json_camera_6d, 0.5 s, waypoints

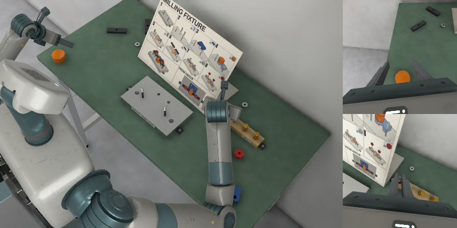R 207 -32 1443, 24 -10 97, 92 33 -20, 11. L -465 -312 1629, 27 2 96, 87 42 -25, 77. Camera 2124, 2 -54 -84
{"right": {"position": [0.207, -0.032, 1.443], "rotation": [0.301, -0.939, -0.169, 0.923, 0.331, -0.197], "gripper": 0.011}, "left": {"position": [-0.465, -0.312, 1.629], "rotation": [0.408, -0.908, -0.094, 0.873, 0.418, -0.252], "gripper": 0.077}}

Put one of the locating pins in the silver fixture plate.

{"right": {"position": [0.098, -0.083, 1.436], "rotation": [0.170, -0.975, -0.147, 0.978, 0.185, -0.100], "gripper": 0.000}, "left": {"position": [-0.488, -0.272, 1.610], "rotation": [0.462, -0.882, -0.093, 0.834, 0.468, -0.293], "gripper": 0.077}}
